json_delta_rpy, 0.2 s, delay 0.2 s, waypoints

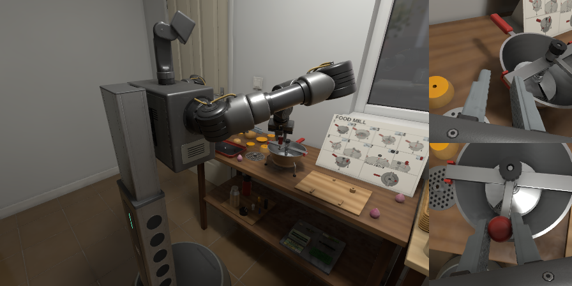R 552 -173 195, 44 21 -87, 43 -90 -1, 25. L 587 -8 182, 73 -54 -42, -59 -80 0, 24. Base. Camera -323 -751 623, 56 72 -41, 78 -63 -2

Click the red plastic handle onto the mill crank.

{"right": {"position": {"x": 7.0, "y": 3.1, "z": -5.4}, "rotation": {"roll": -0.1, "pitch": -0.3, "yaw": -0.2}, "grip": 0.12}, "left": {"position": {"x": -0.5, "y": 0.1, "z": 0.0}, "rotation": {"roll": 0.4, "pitch": 0.5, "yaw": -0.1}}, "base": {"forward": -0.1, "left": 0.0, "turn_left": 0.1}}
